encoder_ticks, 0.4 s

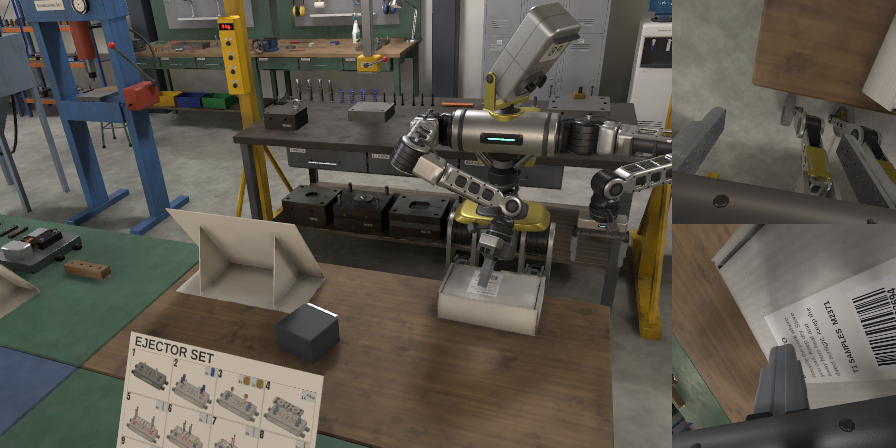R joints 96 0 -117 102 -119 82 38, 432 16 104, 55 -18 -82, -78 25 -57, 0. L joints 97 78 -105 135 -95 83 -123, 300 280 143, 0 0 -100, 0 -100 0, 100. Torso joints 480. Base. Camera 1690 191 939, -81 -37 -46, -38 92 -8
3145,2043,718,3208,688,2983,2480,0,3150,2936,850,3589,966,2994,651,100,480,0,0,2048

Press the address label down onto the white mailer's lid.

3126,2039,704,3179,672,2964,2471,0,3150,2935,850,3587,967,2994,650,100,480,0,0,2048
